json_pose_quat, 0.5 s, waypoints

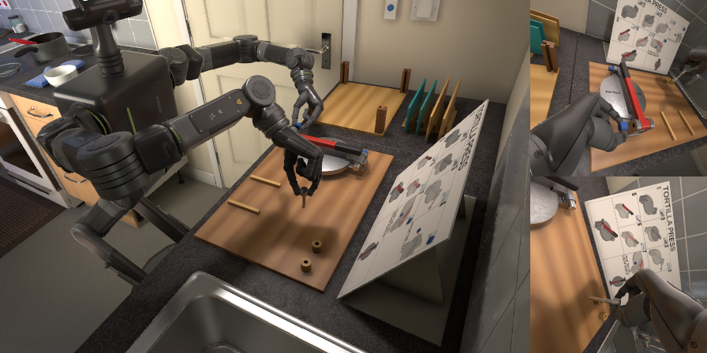R 590 -135 135, 10 -49 -87, 97 26 -3, 3, tips 15 35 124, 15 62 125, 6 45 63, -10 42 56, -22 42 51. L 468 203 80, -26 -79 -55, -96 13 26, 5, tips 15 -33 124, 16 -61 126, 7 -44 68, -10 -42 60, -22 -40 55. Base. Camera 784 -688 657, -35 69 -63, 92 38 -9
{"right": {"position": [0.590, -0.135, 0.135], "rotation": [0.196, 0.584, 0.769, -0.169], "gripper": 0.003, "thumb": [0.015, 0.035, 0.124], "index": [0.015, 0.062, 0.125], "middle": [0.006, 0.045, 0.063], "ring": [-0.010, 0.042, 0.056], "little": [-0.022, 0.042, 0.051]}, "left": {"position": [0.468, 0.203, 0.080], "rotation": [0.421, 0.624, -0.623, 0.215], "gripper": 0.005, "thumb": [0.015, -0.033, 0.124], "index": [0.016, -0.061, 0.126], "middle": [0.007, -0.044, 0.068], "ring": [-0.010, -0.042, 0.060], "little": [-0.022, -0.040, 0.055]}, "base": [0.000, 0.000, 0.000]}

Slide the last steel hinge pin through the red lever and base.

{"right": {"position": [0.522, -0.058, 0.121], "rotation": [-0.068, 0.695, 0.715, -0.028], "gripper": 0.000, "thumb": [0.018, 0.057, 0.115], "index": [0.019, 0.039, 0.116], "ring": [-0.010, 0.042, 0.057], "little": [-0.022, 0.041, 0.051]}, "left": {"gripper": 0.000, "thumb": [0.016, -0.038, 0.124], "index": [0.017, -0.056, 0.125], "middle": [0.006, -0.044, 0.067], "little": [-0.021, -0.040, 0.055]}}
